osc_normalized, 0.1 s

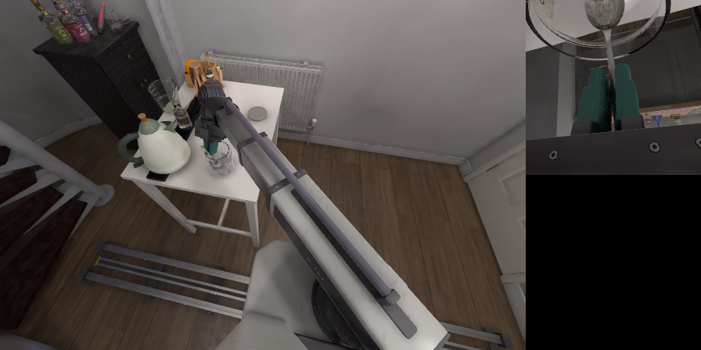R 423 458 1049, -46 5 -88, -11 -99 0, 9. Base. Camera 22 184 1606, 51 11 -85, 21 -98 0

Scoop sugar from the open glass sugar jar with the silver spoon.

[0.005, 0.001, -0.004, 0.003, -0.015, 0.000, 1.00, 0.000, 0.000, 0.000]
